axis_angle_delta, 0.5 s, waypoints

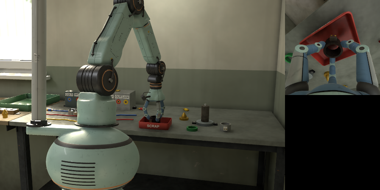R 362 -174 47, 0 0 -100, 90 43 0, 45, tips 0 -29 145, 27 16 146, -27 15 146. Base. Camera -1098 -354 422, 97 16 -17, 17 -99 0

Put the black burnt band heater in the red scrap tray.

position: 0.0 0.0 -1.2; rotation: 0.02 -0.83 -0.55 0.1; gripper: 3.1; thumb: 0.0 0.7 -0.2; index: -1.0 -0.6 -0.3; middle: 1.0 -0.4 -0.3
base: 0.0 0.0 0.0
